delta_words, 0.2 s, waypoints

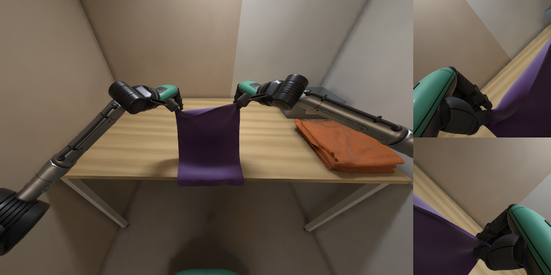R 119 258 478, -15 88 44, -29 -47 83, 0, tips 15 44 124, 23 52 126, 3 49 126, -12 46 122, -27 48 109. L -109 269 476, 16 88 44, -32 47 -82, 0, tips 15 -39 125, 22 -55 127, 3 -49 127, -13 -47 122, -28 -49 109. Base. Head 0 34. Camera 505, 0 66 75, 100 0 0

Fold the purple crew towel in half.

R right 1 down 16 away 14 tipnear 1t506540474i496473486m502488493r500501500l500501500 L down 16 away 13 tipnear 3 tipleft 1t507456473i497528485m503515490l500500500 B500500500
